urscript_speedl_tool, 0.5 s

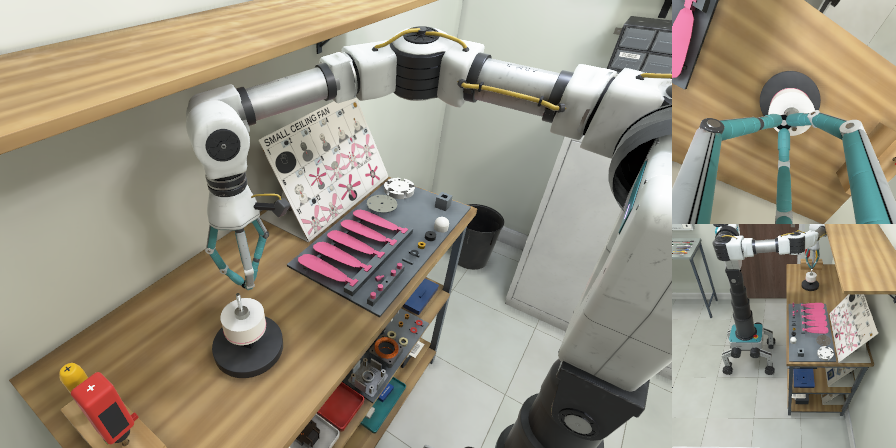R -166 555 545, 1 100 0, -59 0 -80, 8, tips 0 -9 199, 8 5 200, -11 6 200. Base. Camera 1544, 0 61 79, 100 0 0

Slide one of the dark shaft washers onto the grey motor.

speedl(in_tool([-0.003, 0.013, 0.008, -0.01, 0.00, 0.00]), a=5)
rq_move(255)
set_thumb([0.000, 0.000, 0.000])
set_index([0.000, 0.000, 0.000])
set_middle([0.000, 0.000, 0.000])
set_base([0.000, 0.000, 0.000])
